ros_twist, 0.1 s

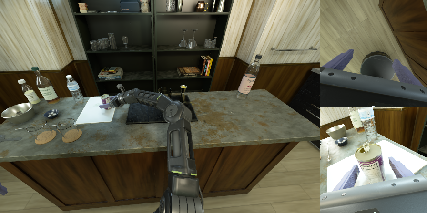R 785 -386 51, 85 34 -41, 38 -93 0, 83. L 549 198 84, 0 0 -100, 0 -100 0, 110. Camera 30 -67 578, 51 -61 -61, -76 -65 0

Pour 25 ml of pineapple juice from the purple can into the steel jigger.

right_twist: {linear: {x: 0.000, y: 0.000, z: 0.000}, angular: {x: 0.00, y: 0.00, z: 0.00}}
right_gripper: {position: 0.088}
left_twist: {linear: {x: 0.000, y: 0.000, z: 0.000}, angular: {x: 0.00, y: 0.00, z: 0.00}}
left_gripper: {position: 0.110}
